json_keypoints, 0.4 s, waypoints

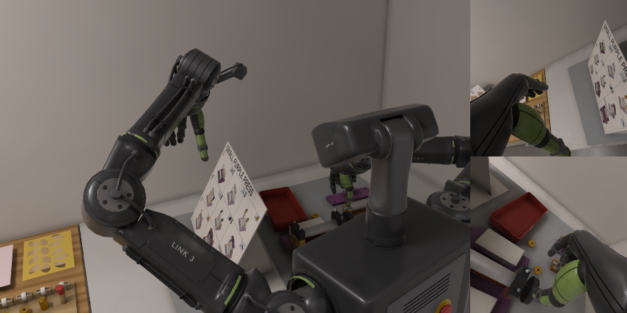R 446 -343 161, 1 1 -100, 97 -25 1, 40, tips 15 9 124, 15 85 125, 7 43 74, -10 40 66, -21 39 60. L 455 117 469, 0 0 -100, -100 0 0, 96, tips 15 12 123, 21 -106 124, 4 -106 125, -13 -107 122, -28 -104 102. Base. Camera -400 550 912, 75 -48 -45, -57 -82 -8
{"right": {"points": [444.1, -344.3, 281.0, 416.5, -335.9, 160.7, 474.7, -350.8, 161.4], "thumb": [15.1, 8.9, 124.2], "index": [15.1, 84.7, 125.4], "middle": [6.6, 43.2, 74.0], "ring": [-9.8, 40.1, 65.8], "little": [-21.2, 39.0, 59.7]}, "left": {"points": [455.5, 117.3, 589.4, 397.2, 117.5, 469.6, 513.2, 117.5, 469.3], "thumb": [15.0, 12.0, 123.1], "index": [21.1, -105.6, 124.2], "middle": [4.0, -106.2, 125.3], "ring": [-12.5, -106.9, 121.5], "little": [-28.1, -104.4, 102.2]}, "base": [0.0, 0.0, 0.000]}

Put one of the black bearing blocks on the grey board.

{"right": {"points": [429.8, -323.0, 268.5, 401.9, -312.6, 148.3, 460.1, -329.6, 148.6], "thumb": [15.1, 8.3, 123.9], "index": [15.2, 84.9, 125.4], "middle": [6.5, 43.2, 74.1], "ring": [-9.8, 40.2, 65.4], "little": [-21.0, 38.9, 59.7]}, "left": {"points": [455.7, 117.6, 589.3, 397.6, 117.7, 469.3, 513.6, 117.7, 469.2]}, "base": [-0.1, 0.1, 0.000]}
